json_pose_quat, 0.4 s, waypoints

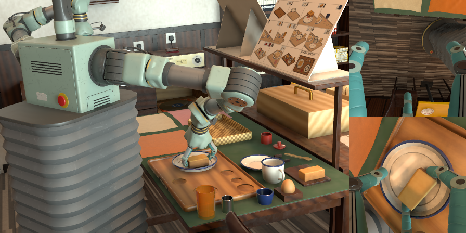R 329 -258 50, 33 40 -85, -43 -74 -51, 82, tips 0 -49 146, 43 21 147, -45 22 147. L 392 343 360, 0 0 -100, 0 -100 0, 142, tips 0 82 147, 71 -41 147, -71 -41 147. Base. Camera -961 -1205 702, 75 60 -30, 61 -79 -6
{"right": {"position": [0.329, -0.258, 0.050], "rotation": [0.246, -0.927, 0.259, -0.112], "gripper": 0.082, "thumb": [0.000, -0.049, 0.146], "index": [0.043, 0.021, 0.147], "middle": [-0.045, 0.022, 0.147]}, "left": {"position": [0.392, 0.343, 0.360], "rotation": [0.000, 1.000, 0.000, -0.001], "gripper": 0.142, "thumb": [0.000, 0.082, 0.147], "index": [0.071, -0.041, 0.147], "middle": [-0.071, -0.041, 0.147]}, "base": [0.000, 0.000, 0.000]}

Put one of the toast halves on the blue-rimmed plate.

{"right": {"position": [0.329, -0.257, 0.047], "gripper": 0.067, "index": [0.031, 0.019, 0.145], "middle": [-0.033, 0.019, 0.146]}}
